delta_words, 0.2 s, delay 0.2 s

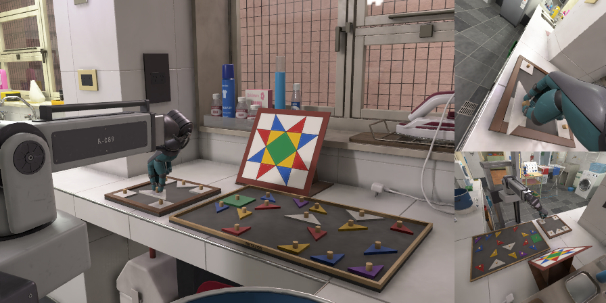R -219 368 1199, 0 100 -1, -59 1 81, 4, tips 15 39 122, 24 61 122, 6 53 122, -8 30 70, -17 31 63. Base. Camera 1307, -1 21 98, 100 3 0

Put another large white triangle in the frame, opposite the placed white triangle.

R left 54 down 9 away 45 tipaway 0 close 4t501505498i499496499m500499500r500500499l500500501 B500500500
